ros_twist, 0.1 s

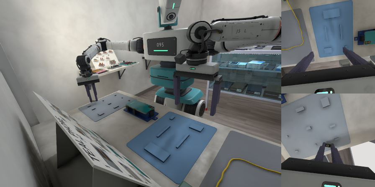R 470 -324 30, 0 0 -100, 88 -47 0, 24. L 352 299 123, 0 0 -100, -1 -100 0, 128. Base. Camera 798 489 393, -63 -67 -40, -70 71 -10

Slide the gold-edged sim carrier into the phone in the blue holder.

right_twist: {linear: {x: -0.003, y: 0.006, z: 0.002}, angular: {x: -0.01, y: -0.02, z: -1.45}}
right_gripper: {position: 0.021}
left_twist: {linear: {x: 0.000, y: 0.000, z: 0.000}, angular: {x: 0.00, y: 0.00, z: 0.00}}
left_gripper: {position: 0.128}
cmd_vel: {linear: {x: 0.000, y: 0.000}, angular: {z: 0.00}}
